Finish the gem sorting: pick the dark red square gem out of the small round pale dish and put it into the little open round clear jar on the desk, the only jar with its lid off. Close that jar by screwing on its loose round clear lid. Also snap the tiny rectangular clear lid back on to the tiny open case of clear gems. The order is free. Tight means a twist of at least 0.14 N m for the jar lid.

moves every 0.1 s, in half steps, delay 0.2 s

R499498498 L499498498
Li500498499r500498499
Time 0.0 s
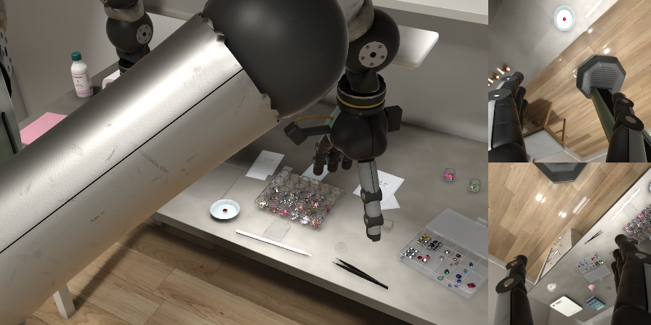C537 R536632405500600500476500597126t500425645i523574647m500574647r477574647e505542338 L451656472499600499524499403126t500576645i523426647m500426647r477426647e395545501

Li500490495r500490495
Li500486493r500486493
Li500480489r500480489
Li500485491r500485491
Li500487491r500487491
Li500491492r500491492
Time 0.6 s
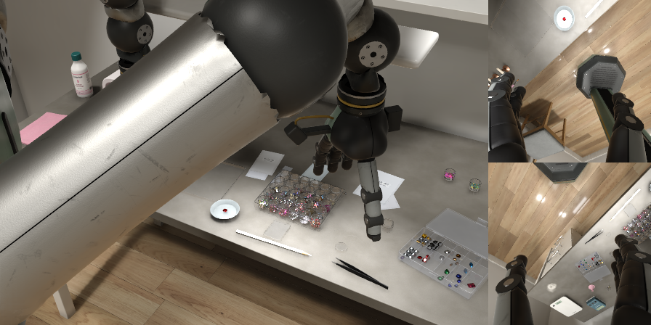C537 R536632405500600500476500597126t500425645i523574647m500574647r477574647e505542338 L451656472499600499524499403126t500576645i523407637m500426647r477407637e395545501

hold
hold
Lt500496500m500504500e488550519
L497498497t500493500m500508500e476610539
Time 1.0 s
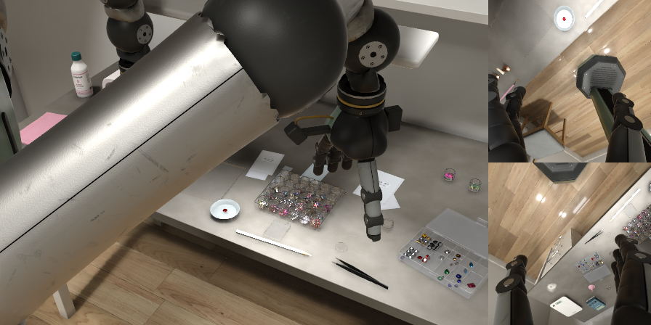C537 R536632405500600500476500597126t500425645i523574647m500574647r477574647e505542338 L451656472499600499524499403126t500576645i523399629m500426647r477399629e395545501

Lt500490500i500499500m500510500r500499500e483594530
Lt500489500m500510500
Lt500490500m500510500
Lt500492500m500511500
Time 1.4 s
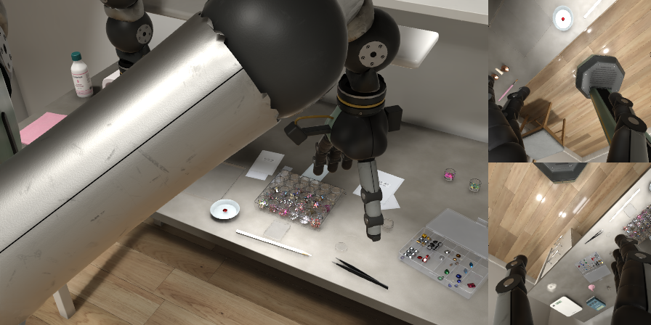C537 R536632405500600500476500597126t500425645i523574647m500574647r477574647e505542338 L451656472500600499524499403111t500566645i523396628m500437647r477396628e391561506

Lt500494500m500511500
Lt500494500m500511500
Lt500494499m500511498
Lt500493499m500511493
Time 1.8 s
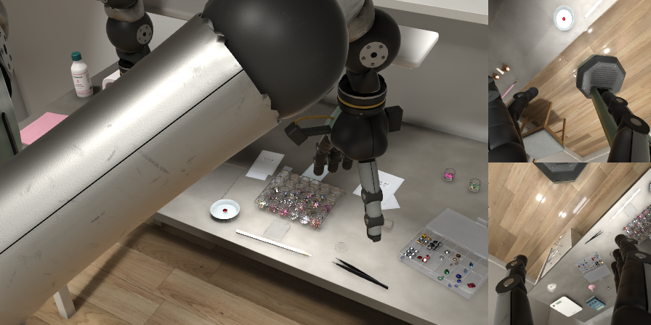C537 R536632405500600500476500597126t500425645i523574647m500574647r477574647e505542338 L451656472499600499524499403091t500558646i523397629m500449647r477397629e391561506

R497500495 Lt500492499m500511489
R497506495e501510502 L499506498t500492499m500511486e502512501
R499520498e501524504 L497520497t500491497m500510490e502526501
R499534498e500536506 L497534497t500491493m500510494e502536501
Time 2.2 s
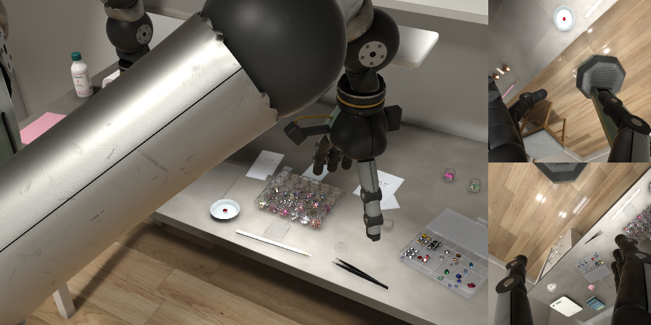C537 R536632405500600500476500597126t500425645i523574647m500574647r477574647e505542337 L451656472499600499524499403070t500551645i523397629m500463639r477397629e391561507

R499546498e501544504 L499544498t500491490m500509498e504544501
R499548498e501548502 L499548498t500490487m500503499e503548503
R497546497e501548502 L499546498t500490489m500504500e504548501
R497538497e499544504 L499540498t500490493e502544501
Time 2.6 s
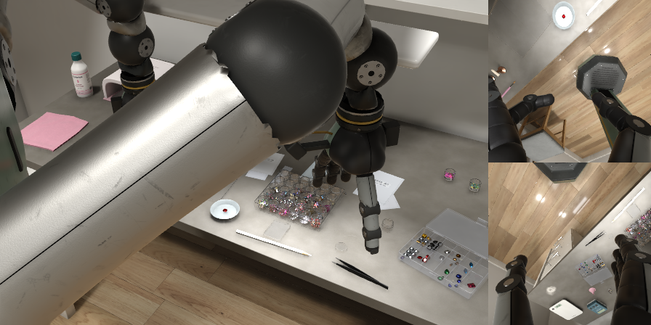C537 R536642405500600500476500597126t500425645i523574647m500574647r477574647e506551338 L451666472499600499524499403045t500538636i523397629m500475631r477397629e391570507

R499540498e499544504 L499538498t500492497e500544500
R499540498e501544504 L498540499t500493500e500544500
R499540498e501544504 L496540499t500502502m500503499e502542501
R499534498e499538504 L498534499t500498500i500503503m500508497r500503503e500536500
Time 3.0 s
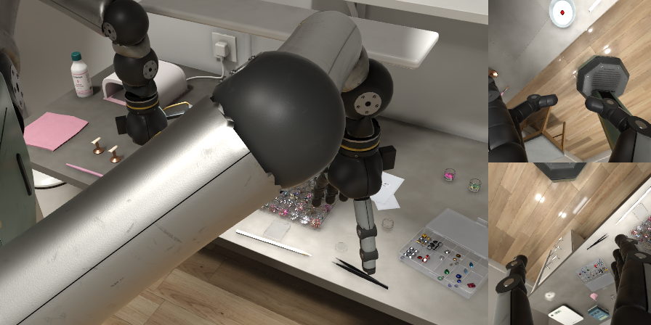C537 R536652405500600500476500597126t500425645i523574647m500574647r477574647e506561338 L451676472499600499524499403033t500528628i523397629m500477631r477397629e391580507

R499534498e499538504 L499532498t500496498i500507506m500511495r500507506e500538500
R497536497e499540504 L497534497t500497500i500500499m500498501r500500499e502540501
R499528498e497536503 L497530497i500498498r500498498e501534498
R499516498e495526503 L498516499e499522498
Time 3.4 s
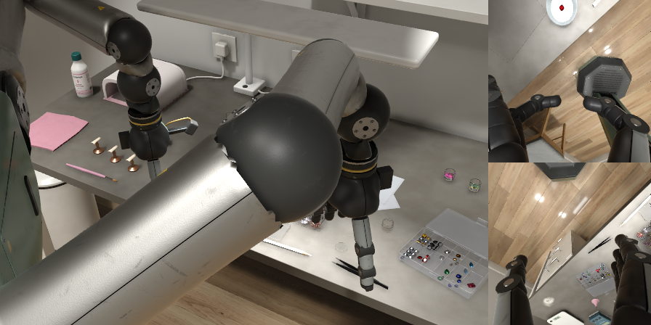C537 R536660405500600500476500597126t500425645i523574647m500574647r477574647e506569338 L451684472499600499524499403023t500525628i523402633m500485628r477402633e391588507

hold
L499498498
hold
hold
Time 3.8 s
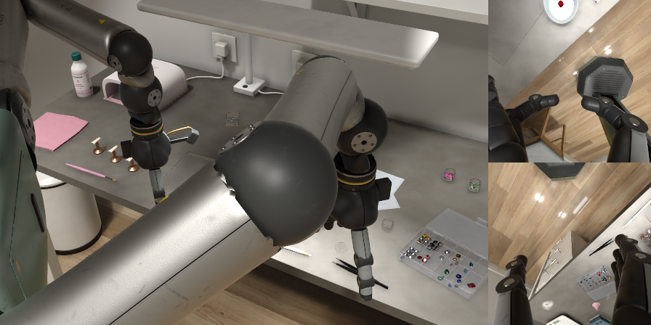C537 R536662405500600500476500597126t500425645i523574647m500574647r477574647e505572338 L451686472499600499524499403030t500525629i523397629m500478631r477397629e391591507

hold
hold
L506502493499496496500
L522506488497490489500
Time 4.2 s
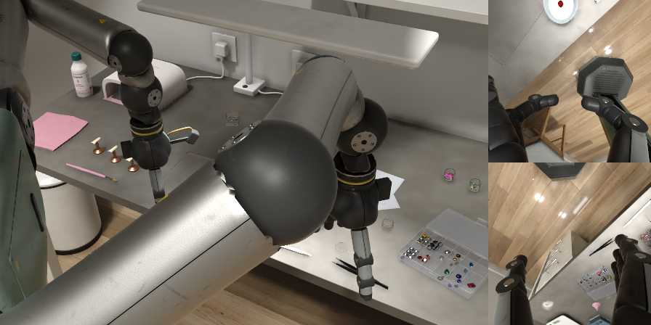C537 R536662405500600500476500597126t500425645i523574647m500574647r477574647e505572338 L451686472499600499524499403030t500525629i523397629m500478631r477397629e391591507

L539510482495486482500
L555514476492478477500
L572514469488470469500e504550507
L585510464485460464500e504562509
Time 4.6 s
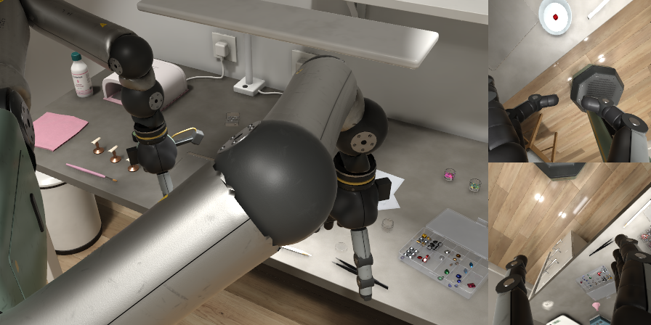C537 R536662405500600500476500597126t500425645i523574647m500574647r477574647e505572338 L461689468514599495537490407030t500525629i523397629m500478631r477397629e391597508

L597504462479452458500e500574506
L605496462471442456500e496586505
L611484468466432453500e496594501
L609476476458424452500e496598493
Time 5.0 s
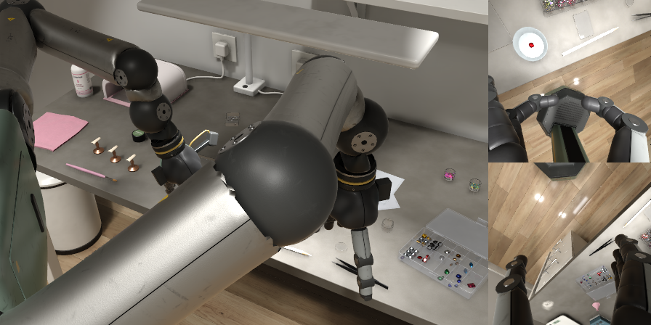C537 R536662405500600500476500597126t500425645i523574647m500574647r477574647e505572338 L480690461541591490559466427030t500525629i523397629m500478631r477397629e391612509

L601468490449416452500e490602483
L590462507445408453500e490606478
L571462527440404457500e488610471
L552468542433400458500e485612460
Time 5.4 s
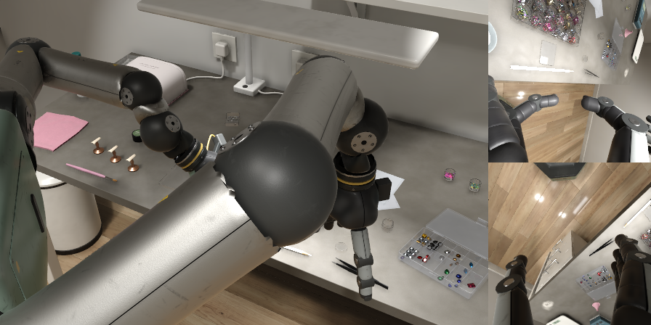C537 R536662405500600500476500597126t500425645i523574647m500574647r477574647e505572338 L503684460573569498568428488030t500525629i523397629m500477631r477397629e390633507

L529480556430398461500e483606451
L506494566427396464500e482602447
L482508568430400467500e482596439
L463522562434402470500e479586436
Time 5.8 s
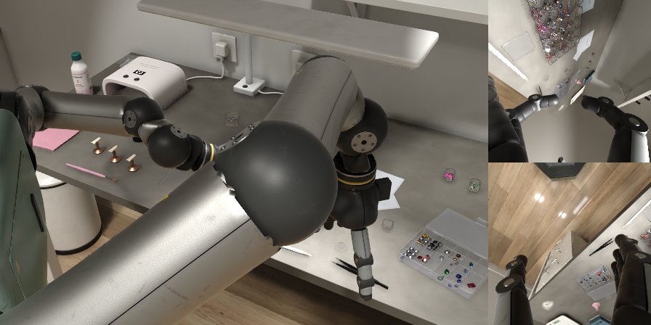C537 R536662405500600500476500597126t500425645i523574647m500574647r477574647e505572338 L511680472580553527525430567030t500525629i523397629m500477631r477397629e387655497

L449536554438404476500e486576435
L438544542441408481500e491564439
L433548530448416485500e492548448
L434548518456426487500e494536457
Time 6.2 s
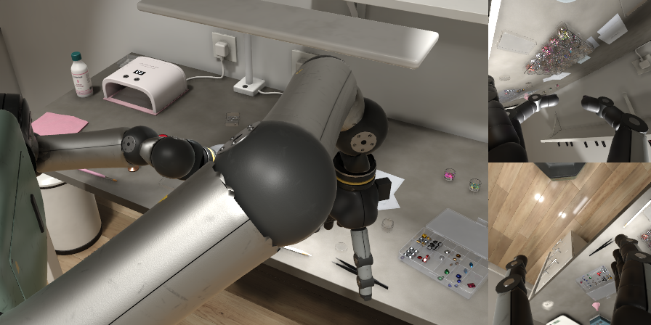C537 R536662405500600500476500597126t500425645i523574647m500574647r477574647e505572338 L500688485561560552457470585030t500525629i523397629m500477631r477397629e382673482

L440544507463436491500e497532462
L446538499470446495500e498528464
L456530495478458498500e500522471
L470520495486472498500e501514482
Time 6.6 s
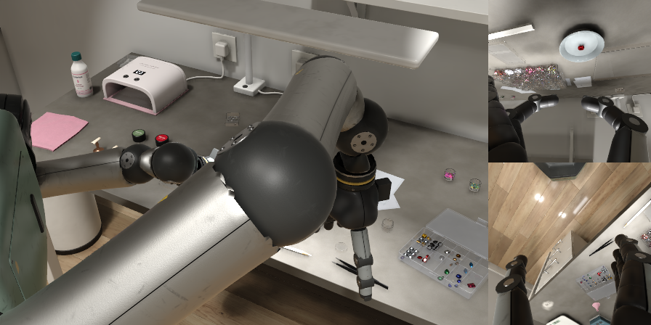C537 R536662405500600500476500597126t500425645i523574647m500574647r477574647e505572338 L486699487536574556418497556030t500525629i523397629m500477631r477397629e380680473

L485510496494486500500e503508490
L495502496498494499500e504504495
hold
L499498498
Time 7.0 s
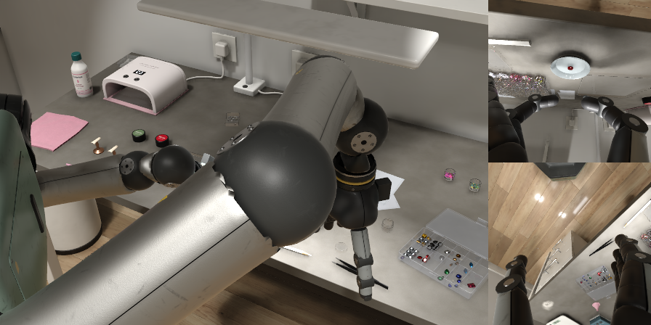C537 R536662405500600500476500597126t500425645i523574647m500574647r477574647e505572338 L483701487531577556412500548030t500525629i523397629m500477631r477397629e380682470

hold
hold
hold
L499496498
L497496497
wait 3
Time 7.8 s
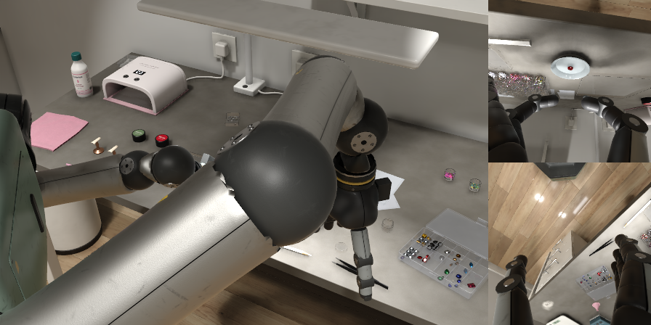C537 R536662405500600500476500597126t500425645i523574647m500574647r477574647e505572338 L482701487531577556412500548030t500525629i523397629m500477631r477397629e379682470

R499496498
R499492498e499496502 Le503490505
R499486498e499488502 Le499480510
R499480498e501482502 L499500498e497470512
R497476497e501478502 Le496464513
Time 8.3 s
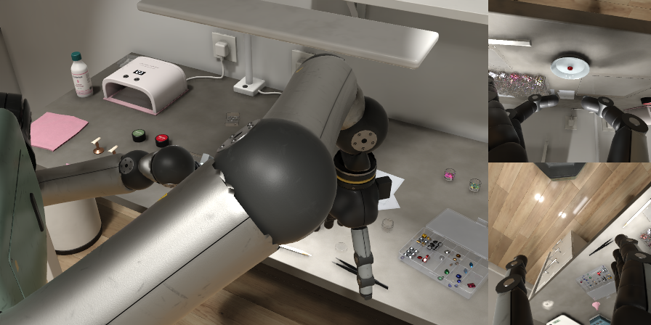C537 R536660405500600500476500597126t500425645i523574647m500574647r477574647e505570338 L482701487531577556412500548030t500525629i523397629m500477631r477397629e379680471

R497470497e501474502 Le497456518
R499466498e501470502 Le498448522
R499462498e501464504 Le499442525
R499460498e499462504 Le502438528
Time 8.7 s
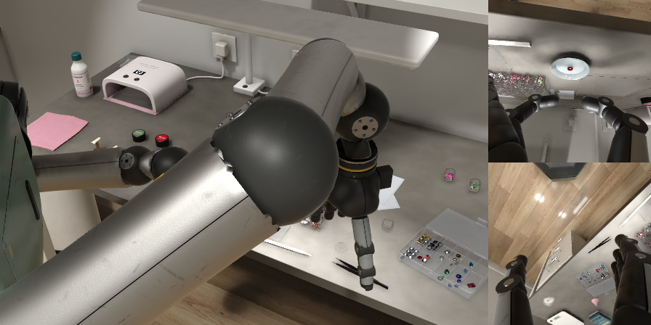C537 R536654405500600500476500597126t500425645i523574647m500574647r477574647e505564338 L482701487531577556412500548030t500525629i523397629m500477631r477397629e378670475

R499456498e499460502 L501498498e506436529
R499456498e499460502 Le511436528
R499456498e499460502 Le512434529
R497458497e501462502 Le515436527
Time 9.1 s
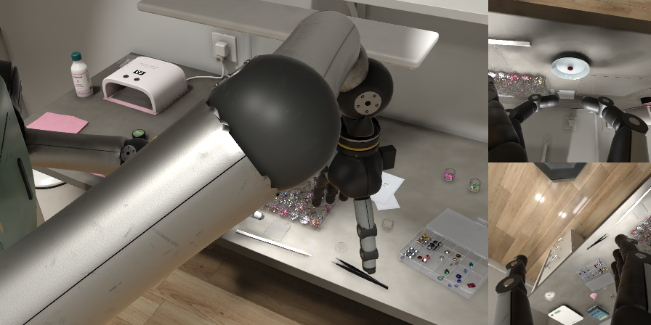C537 R536644405500600500476500597126t500425645i523574647m500574647r477574647e505555338 L483701487531577556412500548030t500525629i523397629m500477631r477397629e379655483

R497458497e501460502 L498498499e517434526
R499462496e501462504 Le520440525
R499464496e499468504 Le519448520
R499468498e499472504 L499498498e517458513
